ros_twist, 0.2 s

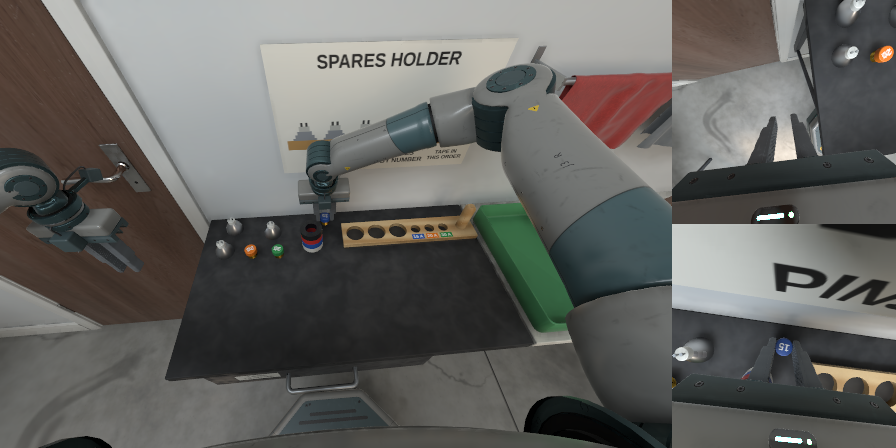R 659 -6 833, 26 0 -97, 1 -100 0, 30. L 467 445 913, 1 -1 -100, -4 -100 1, 26. Base. Head -4 50. Camera 132 -3 1423, 64 -5 -77, -7 -100 0

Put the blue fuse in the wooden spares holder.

right_twist: {linear: {x: -0.001, y: -0.005, z: 0.030}, angular: {x: 0.00, y: 0.00, z: 0.00}}
right_gripper: {position: 0.027}
left_twist: {linear: {x: 0.000, y: 0.000, z: 0.000}, angular: {x: 0.00, y: 0.00, z: 0.00}}
left_gripper: {position: 0.026}
cmd_vel: {linear: {x: 0.000, y: 0.000}, angular: {z: 0.00}}
head: {pan: 0.00, tilt: 0.00}
